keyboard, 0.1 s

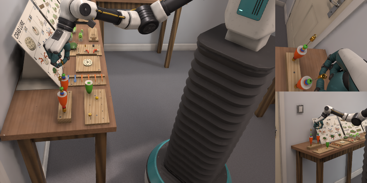R -248 510 762, -1 100 1, -46 1 -89, 0, tips 18 35 106, 19 56 108, 6 45 63, -10 42 56, -22 42 51. Base. Camera 691, 6 62 78, 100 -10 0

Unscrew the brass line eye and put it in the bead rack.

> a1 f1 q5
